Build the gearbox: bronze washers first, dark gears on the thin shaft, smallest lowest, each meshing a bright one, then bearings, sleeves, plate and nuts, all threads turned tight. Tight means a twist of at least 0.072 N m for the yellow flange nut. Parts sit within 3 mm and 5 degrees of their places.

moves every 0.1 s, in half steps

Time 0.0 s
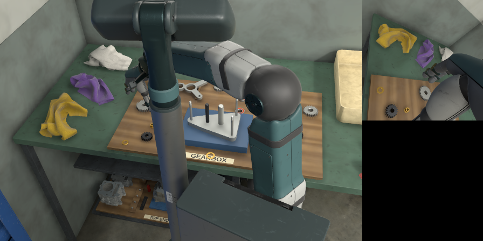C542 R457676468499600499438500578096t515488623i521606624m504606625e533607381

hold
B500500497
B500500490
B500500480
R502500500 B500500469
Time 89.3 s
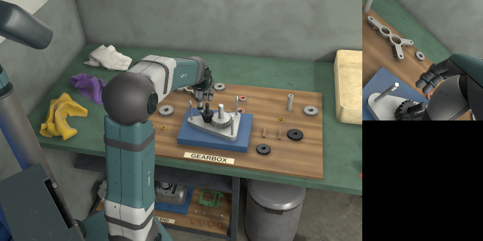C542 R503697489501600500533500594055t515510625i524581626m506580625e469609385

R427456554502486502500
R421500558502486504500
R423544556502486504500
R427572552500488504500
R429580550502488502500
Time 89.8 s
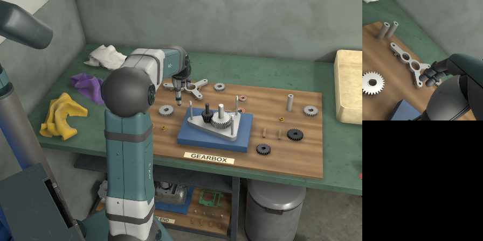C542 R485700503499600500521500598079t515500625i524593626m506593625e467612394

R433582546502490502500
R438578543502490502500
R450566535502492502500
R463548524
R479526511500498502500
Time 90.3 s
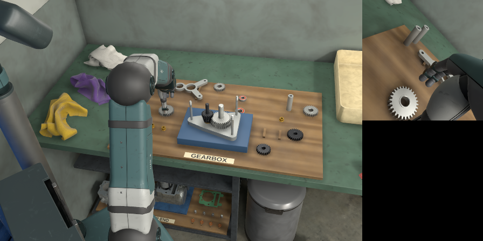C542 R471718513497600500514500599079t515500625i524593626m506593625e466619409

hold
hold
R500500500
R500502500t500504500i500496500m500495500
R500516500
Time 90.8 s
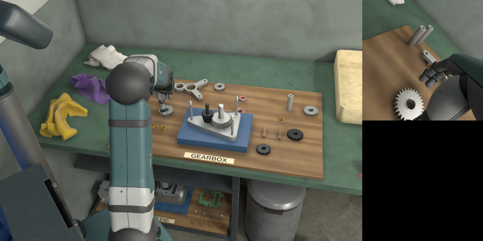C542 R470719513497600500513500599077t515500625i524593626m506592625e465620410

R500530500i500496500m500495500
R500532500t500503500i500496500m500495500
R500524500t500503500i500496500m500495500
Rt500503500i500496500m500495500
Rt500503500i500496500m500495501
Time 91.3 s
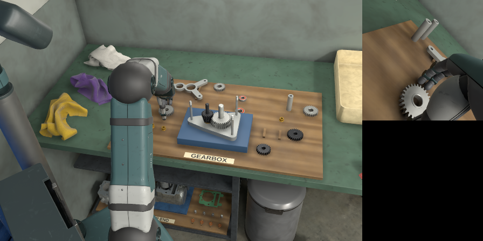C542 R470725514497600501513500599065t515506625i524585626m506585625e465621413

R500504498t500504500i500496500
Ri500496500m500495500
Rt500504500i500495500m500495500
Rt500504500i500495500m500495500
Ri500495500m500495500
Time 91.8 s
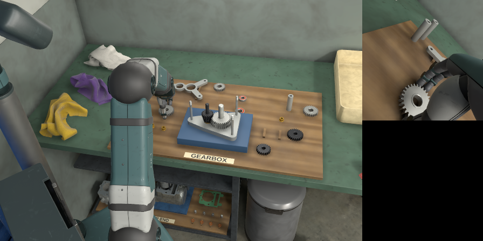C542 R470725514497600501513499599055t515510625i524579626m507581625e465621412

R500504498t500499500i500499500m500499500
Rt500504500i500498500m500498500
Rt500509499i500496499m500497499
Rt500512499i499494499m500495499
hold
Rt501513499i499492499m500494500
R500502500
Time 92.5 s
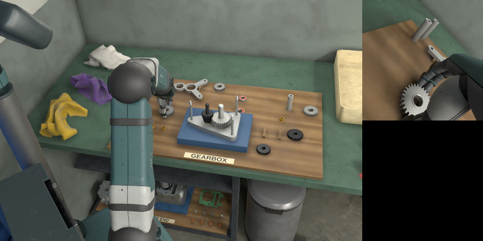C542 R470725513497600501513500599052t515512624i524578625m507579625e465621413

R500494500
R500482498
R504464496
R510446493500502500500
R531430480500508500500
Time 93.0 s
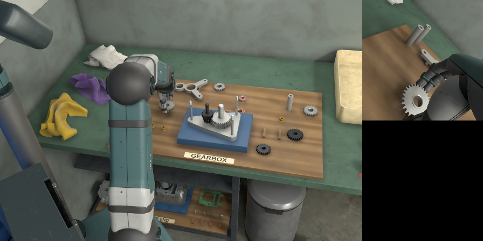C542 R472717512497600500515500599051t515512624i524578625m507578625e465619409

R552420467500512500500
R564416458500514500500
R569416456500514500500
R573418456500516500500
R577424452498516500500
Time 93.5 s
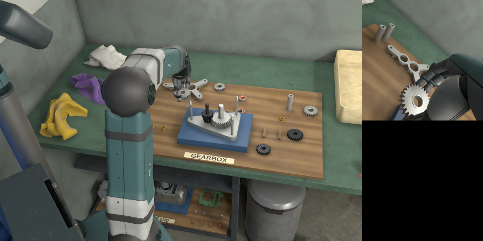C542 R488695502496600502528500596051t515512624i524578625m507578625e467611393

R587448447498518500500
R595474441500522500500
R600494437500524500500
R598502439500522500500
R581510448498518500500
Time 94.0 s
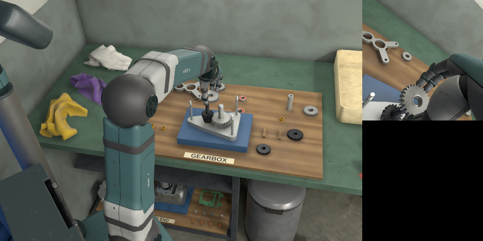C542 R512691487496600502546500589051t515512624i524578625m507578625e469609383

R560512463498514500500
R535508480
R515502491500502498500
hold
hold
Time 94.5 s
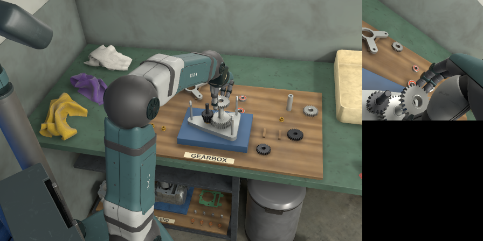C542 R517692483497600502550500587051t515512624i524578625m507578625e470608382

R502506502
R502514504
R500520502
R500520500
R500524500
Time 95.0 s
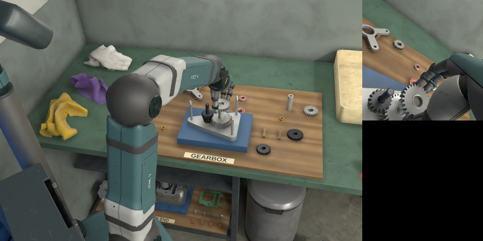C542 R518697484497600502550500587051t515512624i524577625m507578625e471609383

R500532500
R500536500
R500534500
R500526500
R500520500
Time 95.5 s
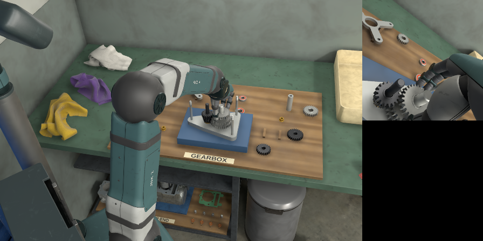C542 R518704484497600502550500587051t515512624i524577625m507578625e473610387

R500516498
R500516500
hold
R500502500
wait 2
Rt501506500i499497500m500497500
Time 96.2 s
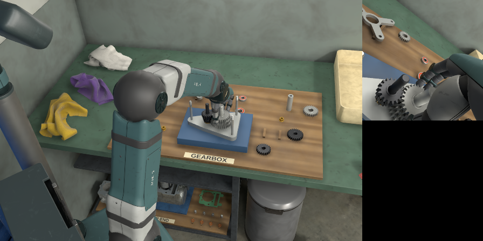C542 R518707484497600502550500587051t515512624i524577625m507578625e474610388

R498494500t500501500i500499500m500499500
R498484500t500498500i500502500m500502500
R500468498t500496500i500504500m500504500
R506442494500502500500t500493500i500510500m500509500
R519426487500504500500t500496500i500508500m500507500
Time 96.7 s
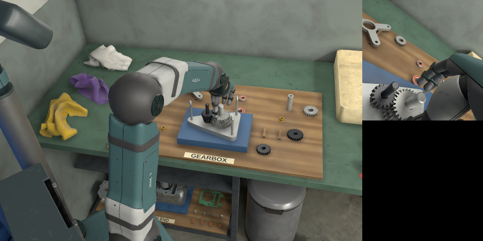C542 R519699483497600502550500586063t515506625i524584626m506585626e472609385

R544434468500512500500
R569460450500518500500
R581500444500522500500
R581536446500520500500
R571568452498518500500
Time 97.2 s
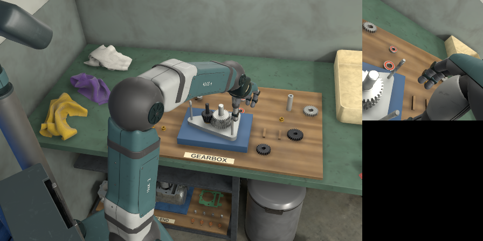C542 R536697471497600503564500577066t515506625i524587625m506587626e473608380

R563582455500516500500
R557588455500514500500
R553584457500514498500
R542570462500512500500
R532550472500508500500
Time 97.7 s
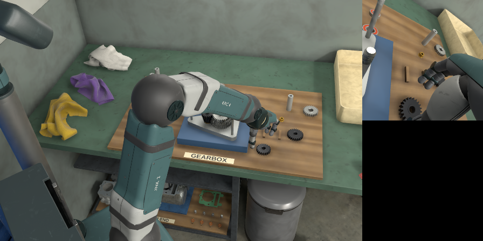C542 R547716462497600503572500569066t515506625i524587625m506587626e482611386

R517526483
hold
R502500498
R502500498500500500500
hold
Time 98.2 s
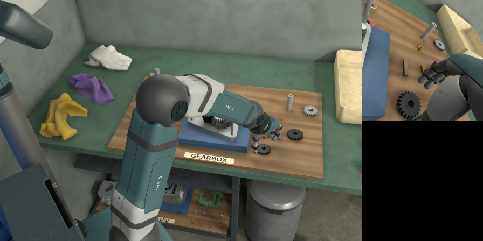C542 R550719460498600503573500568066t515506625i524587625m506587626e484612387

hold
R500516500t500505500i500495500m500495500
R500530500
R500532500i500495500m500495500
R500522500t500504500i500495500m500495500
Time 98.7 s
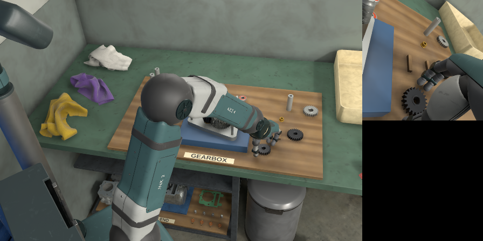C542 R550724460497600502573500568057t516510625i524582625m506582626e486613389

R500512500t499504500i500495500m500494500
Ri500495500
Rt500504500i500495500m500495500
Rt500504500i500495500m500495500
Rt500504500i500495500m500495500
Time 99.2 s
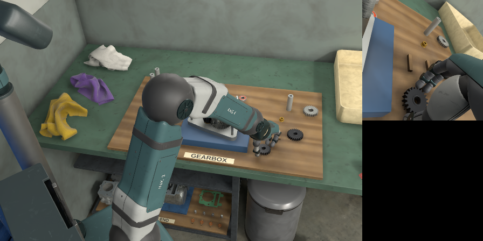C542 R550725460498600503573499568045t515516625i524574625m507578625e486614389

Rt500504500i500495500m500495500
Rt500505500i500499500m500495500
Rt500500499m500495500
Ri500501500m500495500
Rt500499500m500495500
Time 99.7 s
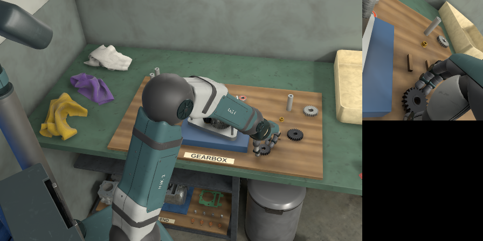C542 R550725460498600503573499568043t515516624i524574626m507573625e486614389

Rm500495500
Rt500504500i499498500m500499500
Rt501510499i499496499m500498499
R498502500t501514498i499494499m499496499
R498494500i500494499m499495499
R498484500t501512498i500493499m499494499
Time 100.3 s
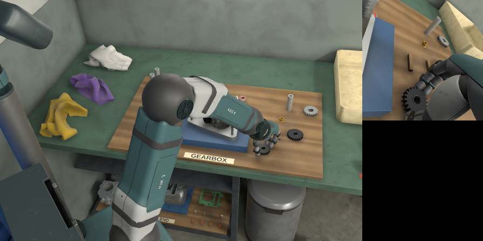C542 R550725460498600503573500568039t515518624i524573625m506572625e486614389

R498466502t501510499m500495499
R494452506500498500500t500508499i499494499m500496499
R477434517500494500500
R462418528500490500500t501511499i499494499
R452410537500486500500t501512498i499493499m500495499
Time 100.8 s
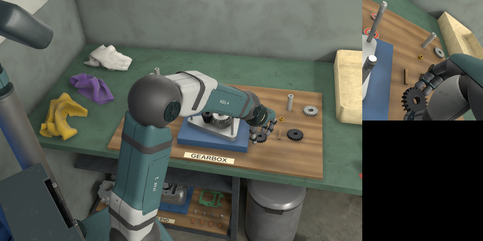C542 R545711463498600503571500571039t515518624i524572625m506571625e479610384

R448412541500486500500
R441414545500484500500t501512498
R433422546500482500500m500495498
R421450552500480500500
R409480557500478502500
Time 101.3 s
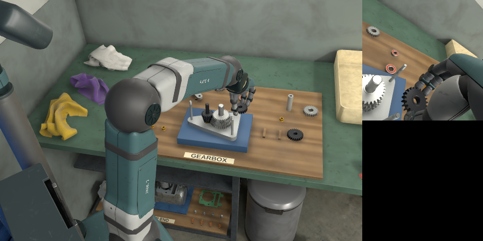C542 R530691474498600502559500581038t515518624i524572626m506571625e471608379

R401500557500476502500
R403506549500478500500
R418510537502482500500
R438510527500486500500
R465508514
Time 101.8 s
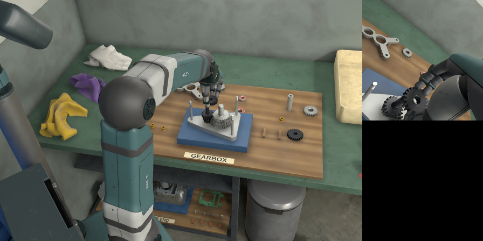C542 R509692485497600501543500590038t515518624i524572626m506571625e468608381

R484502507
R496500502
hold
R500500500500500500500
R500508502
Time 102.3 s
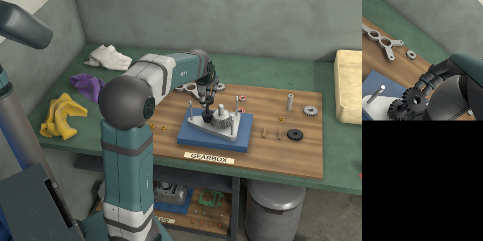C542 R507692486497600501542500591038t515518624i524572626m506571625e468608381

R502514502
R504516502
R502516500
R500520500
R500528500
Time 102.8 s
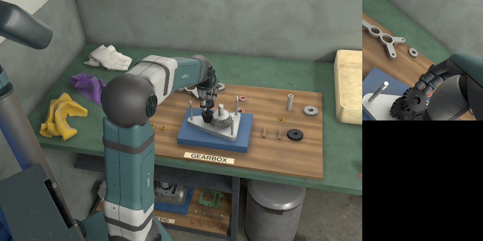C542 R507697486497600501542500591038t515518624i524572626m506571625e469609383

R502534500
R500532500
R500526500
R500518500
R502510500
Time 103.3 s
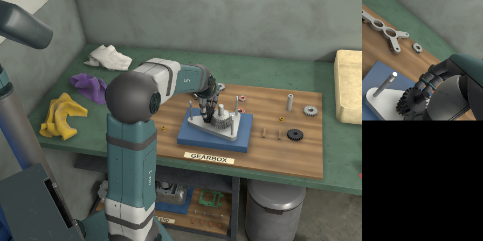C542 R507704486497600501542500591038t515518624i524572626m506571625e470609386

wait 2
R500500500
Rt501510499i499495499m500497500
R500498500t500503500i500498500m500499500
R500494500t500499500i500501500m500501500
R502484500t500497500i500503500m500503500
R508470500502502500500t500495500i500505500m500505500
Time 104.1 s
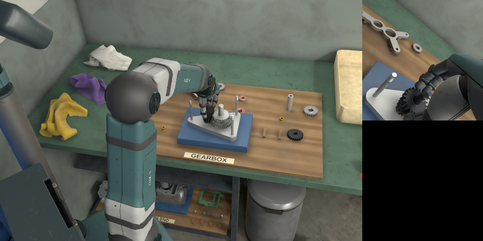C542 R507703486497600501542500591042t515516625i524573626m506572625e470609386

R532456506502506500500t500484500i500518500m500518500
R558452509500512500500t500488500
R585460515500514500500
R601474518500516500500
R611498520500518500500t501500500
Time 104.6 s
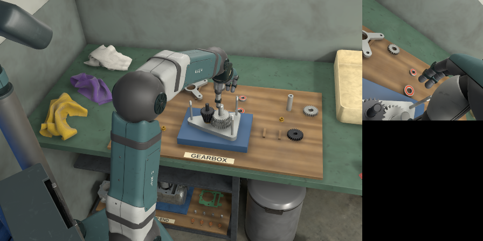C542 R523693490497600502551500586072t514503625i524591626m506590625e474611388

R611518518500518500500
R611530516500516500500
R611532516500514498500
R613532518500514498500
R613532518500514498500
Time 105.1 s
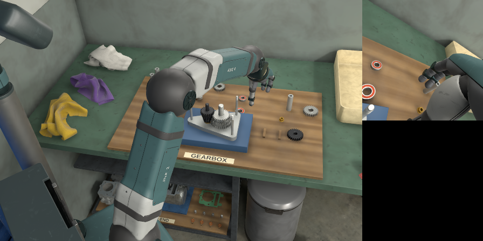C542 R552699495497600502563501578072t515503625i524591626m506590625e489620401

R611532518502512498500
R609532518502512498500
R609536518500512498500i500499500
R607540518500510498500
R603548516500510498500
